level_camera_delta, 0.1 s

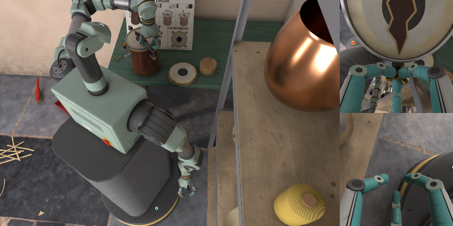R 36 1506 352, 1 91 -42, -94 15 30, 36, tips 0 -26 146, 22 13 147, -22 13 147. L -130 847 936, 0 100 0, 30 0 95, 10, tips 0 13 131, 11 -3 131, -13 -7 132. Base. Camera 1839, -4 85 53, 100 4 0

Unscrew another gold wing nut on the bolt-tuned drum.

R500500500500500500501t500500501i501500500m500500500 L500500498500430500490t500496497i495497498m507505495 B500500500
